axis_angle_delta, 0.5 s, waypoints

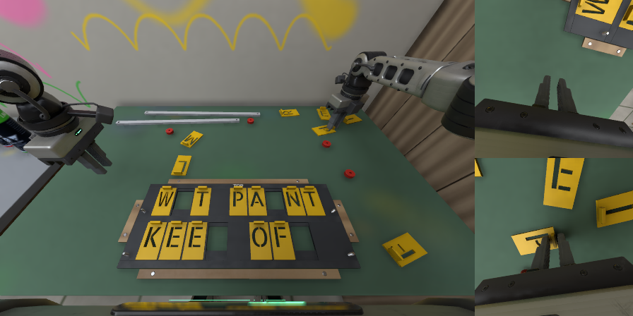R 598 -363 19, 0 0 -100, 29 -96 0, 16. L 351 327 89, 0 0 -100, -100 0 0, 14. Base. Head 0 50. Camera 117 0 395, 65 0 -76, 0 -100 0

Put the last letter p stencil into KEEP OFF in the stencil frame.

right position: 0.0 0.1 2.2; gripper: 0.0
left position: 0.0 0.0 0.0
base: 0.0 0.0 0.0
